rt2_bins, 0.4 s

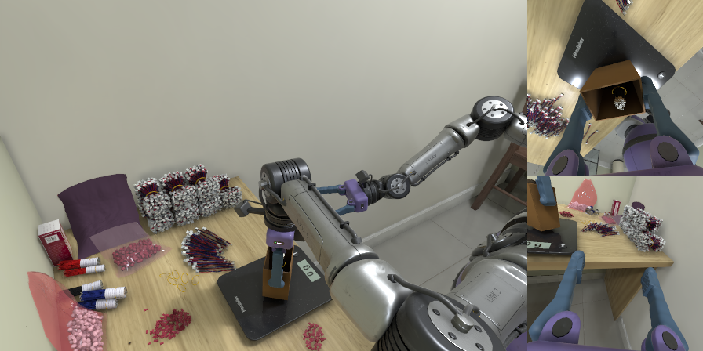R 462 320 61, 33 93 -17, 94 -34 0, 90. L 320 530 100, 0 0 -100, 77 -64 0, 74. Camera -54 796 649, 70 -41 -59, -50 -87 2

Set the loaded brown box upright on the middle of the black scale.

0 128 128 128 128 128 128 26 128 129 121 128 128 128 25
